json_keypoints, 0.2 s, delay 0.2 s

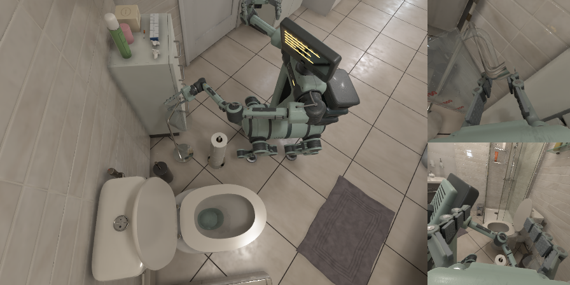R 319 -83 1039, 8 99 -7, 100 -8 -4, 116. L 763 -15 570, 84 53 -10, 40 -48 78, 28. Camera 575 661 1518, -6 -41 -91, -100 7 3
{"right": {"points": [309.4, -201.9, 1047.5, 251.5, -76.9, 1041.7, 386.9, -88.3, 1036.5]}, "left": {"points": [661.8, -78.7, 582.3, 772.5, -27.0, 588.9, 753.5, -3.8, 551.5]}}

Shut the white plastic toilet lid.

{"right": {"points": [309.4, -201.9, 1047.6, 251.5, -76.9, 1041.8, 386.9, -88.3, 1036.6]}, "left": {"points": [629.7, -97.8, 585.8, 740.4, -46.1, 592.4, 721.4, -22.9, 555.0]}}
